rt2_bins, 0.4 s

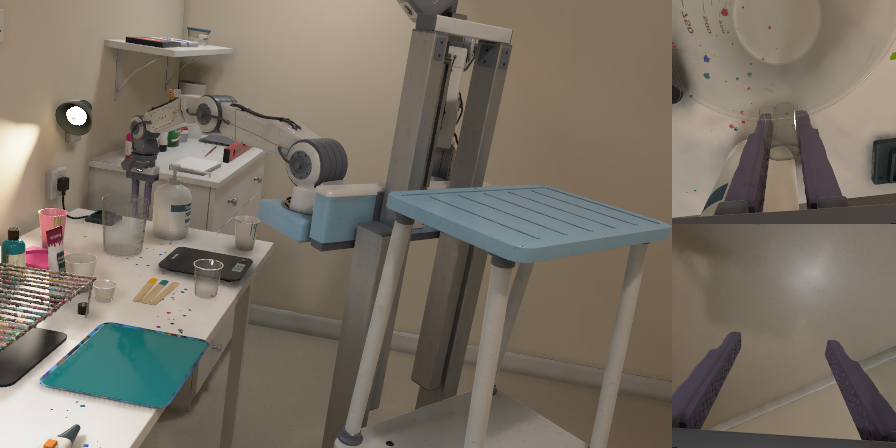R 529 -481 1003, 0 0 -100, 98 18 0, 80. L 872 321 840, 0 0 -100, 75 66 0, 22. Camera -828 1061 1408, 73 -63 -28, -61 -78 15

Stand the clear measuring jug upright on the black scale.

0 128 128 128 128 128 128 0 106 111 153 128 129 148 255
